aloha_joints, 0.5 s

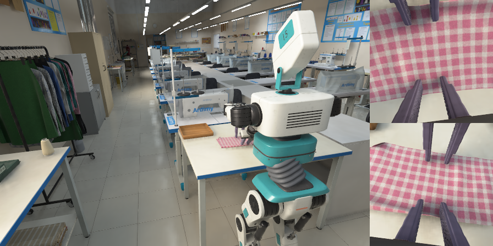R joints 81 9 -115 105 -140 80 117, 465 -12 19, 57 -6 -82, -10 -99 0, 34. L joints 77 -11 -94 32 -99 74 -141, 595 -26 20, 10 -1 -100, 10 100 0, 37. Torso joints 355. Base. Camera -775 651 743, 91 -16 -37, -19 -98 -5
[1.344, -0.187, -1.647, 0.553, -1.723, 1.287, -2.466, 0.29, 1.420, 0.150, -2.013, 1.827, -2.436, 1.403, 2.043, 0.27, 0.355, 0.000, 0.000, 0.000]

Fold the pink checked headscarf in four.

[1.337, -0.194, -1.649, 0.537, -1.724, 1.280, -2.473, 0.26, 1.410, 0.147, -2.018, 1.816, -2.442, 1.397, 2.042, 0.23, 0.355, 0.000, 0.000, 0.000]
